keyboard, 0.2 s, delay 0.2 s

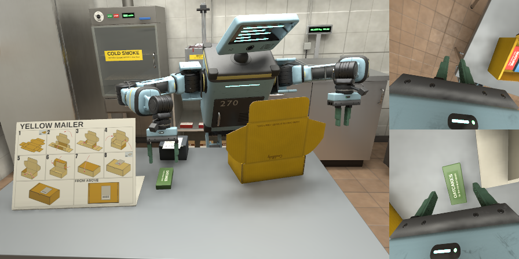R -135 493 934, 1 97 -26, -100 0 0, 86. L 583 413 1050, 1 99 -17, -100 -1 -9, 24. Base. Camera 583, -1 37 93, 100 4 0

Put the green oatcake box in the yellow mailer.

R> f26 s1
